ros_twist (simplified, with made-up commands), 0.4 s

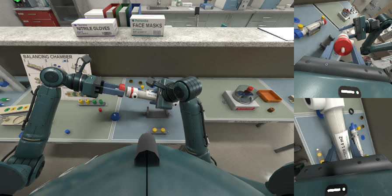R 443 -29 206, 52 41 -75, 85 -12 52, 39. L 421 110 273, 13 -90 -41, -87 -30 39, 53. Base. Head 0 48. Camera 108 0 573, 67 0 -74, 0 -100 0

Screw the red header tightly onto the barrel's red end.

right_twist: {linear: {x: 0.000, y: 0.000, z: 0.000}, angular: {x: 0.00, y: 0.00, z: 0.00}}
right_gripper: {position: 0.029}
left_twist: {linear: {x: 0.003, y: -0.034, z: -0.017}, angular: {x: 0.00, y: 0.00, z: 0.00}}
left_gripper: {position: 0.048}
cmd_vel: {linear: {x: 0.000, y: 0.000}, angular: {z: 0.000}}
head: {pan: 0.00, tilt: 0.00}
